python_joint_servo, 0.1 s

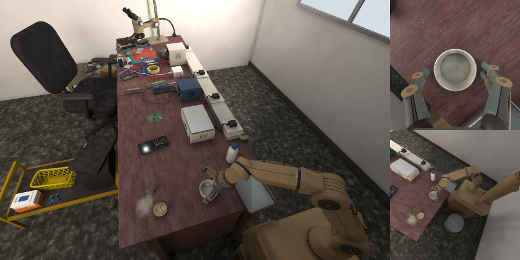R joints -51 32 74 -16 60 74, 342 347 35, 25 30 -92, 78 -63 0, 91, tips 0 -53 123, 10 52 124, -10 52 124. Torso joints 215. Camera 62 496 715, 64 -20 -74, -28 -96 1
arm.servo_j([-0.885, 0.554, 1.297, -0.279, 1.039, 1.291])
arm.gripper.move(0.091)
arm.move_thumb(0.000, -0.053, 0.123)
arm.move_index(0.010, 0.052, 0.124)
arm.move_middle(-0.010, 0.052, 0.124)
torso.move(0.215)

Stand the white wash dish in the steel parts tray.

arm.servo_j([-0.884, 0.558, 1.333, -0.258, 0.983, 1.305])
arm.gripper.move(0.077)
arm.move_thumb(0.000, -0.046, 0.123)
arm.move_index(0.010, 0.042, 0.124)
arm.move_middle(-0.010, 0.042, 0.124)
